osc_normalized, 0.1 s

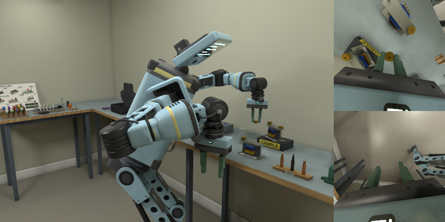R 228 -503 170, 0 0 -100, -88 47 0, 49. L 527 193 176, 0 0 -100, -97 23 0, 24. Base. Camera 157 -1325 541, -9 97 -20, 100 9 -1

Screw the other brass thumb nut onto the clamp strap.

[0.000, 0.000, 0.000, 0.000, 0.000, 0.000, 0.10, 0.001, -0.180, -0.026, 0.010, 0.006, 0.109, 0.99, 0.000, 0.000, 0.000]
